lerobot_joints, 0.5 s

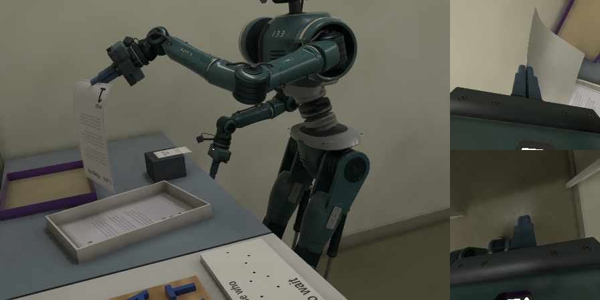R joints -34 21 -1 121 11 -63 15, 274 -286 717, 38 0 -93, -3 -100 -1, 0. L joints 80 23 -62 87 33 -67 -28, 684 74 1188, 88 -17 -44, -47 -16 -87, 2. Torso joints 432. Base. Camera 825 1513 1385, -31 -91 -29, -93 35 -9
{"right_j1.pos": -34.4, "right_j2.pos": 20.8, "right_j3.pos": -1.1, "right_j4.pos": 121.0, "right_j5.pos": 11.4, "right_j6.pos": -63.0, "right_j7.pos": 14.9, "right_grip.pos": 0, "left_j1.pos": 80.3, "left_j2.pos": 23.4, "left_j3.pos": -62.4, "left_j4.pos": 86.5, "left_j5.pos": 32.8, "left_j6.pos": -67.4, "left_j7.pos": -28.0, "left_grip.pos": 1, "t1.pos": 432.1, "forward.pos": 0.0, "left.pos": 0.0, "turn_left.pos": 0.0}

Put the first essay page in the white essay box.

{"right_j1.pos": -34.5, "right_j2.pos": 20.9, "right_j3.pos": -1.0, "right_j4.pos": 121.0, "right_j5.pos": 11.6, "right_j6.pos": -62.8, "right_j7.pos": 14.8, "right_grip.pos": 0, "left_j1.pos": 80.4, "left_j2.pos": 23.4, "left_j3.pos": -62.4, "left_j4.pos": 86.6, "left_j5.pos": 32.7, "left_j6.pos": -67.6, "left_j7.pos": -27.8, "left_grip.pos": 0, "t1.pos": 432.1, "forward.pos": 16.8, "left.pos": 40.6, "turn_left.pos": 3.0}
